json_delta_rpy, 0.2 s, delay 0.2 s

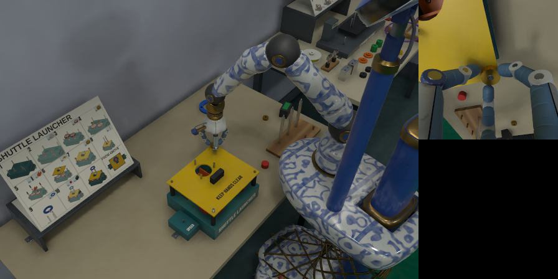R 446 227 901, 0 1 -100, 83 -55 0, 31, tips 0 -23 145, 20 12 145, -21 12 145. Base. Camera -416 937 2022, 56 -44 -70, -62 -78 0

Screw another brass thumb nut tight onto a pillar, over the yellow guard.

{"arm": {"position": {"x": 0.1, "y": -0.4, "z": -0.6}, "rotation": {"roll": 0.3, "pitch": 0.1, "yaw": 24.4}, "grip": 0.28, "thumb": {"thumb_x": 0.0, "thumb_y": -1.3, "thumb_z": -0.1}, "index": {"index_x": 3.0, "index_y": 0.2, "index_z": 0.2}, "middle": {"middle_x": -1.5, "middle_y": 1.1, "middle_z": 0.2}}}
